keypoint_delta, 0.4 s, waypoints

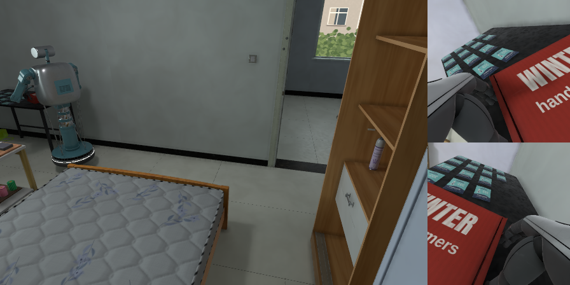R -2075 976 3389, -19 94 -27, -81 0 58, 77, tips 11 2 125, 18 94 125, 4 95 126. L -2207 978 3178, 14 96 26, 88 0 -47, 78, tips 11 -1 124, 18 -94 126, 4 -95 125. Base. Camera 1118, 1 44 90, 100 -1 0

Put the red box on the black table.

R495525499503500496495499500t504497500i503501500m500500500 L501524506503500500496499505t504502500i503499500m500500500 B500500500
